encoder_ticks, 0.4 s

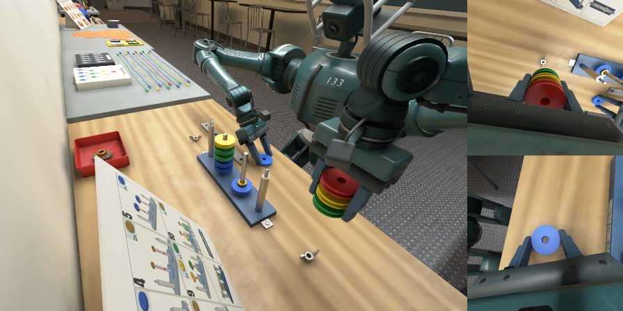R joints 99 34 -104 123 -71 46 -31, 303 18 17, -20 55 -81, 94 34 0, 53. L joints 143 54 -128 96 -61 95 34, 436 320 185, -1 1 -100, 0 -100 -1, 56. Torso joints 255. Base. Camera 717 428 445, -46 -65 -60, -84 54 7
3175,2440,860,3452,1243,2571,1696,53,3672,2658,594,3142,1352,3132,2432,56,255,0,0,2048

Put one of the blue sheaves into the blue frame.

3301,2456,863,3512,1226,2543,1929,44,3672,2659,593,3144,1352,3131,2433,46,256,0,0,2048
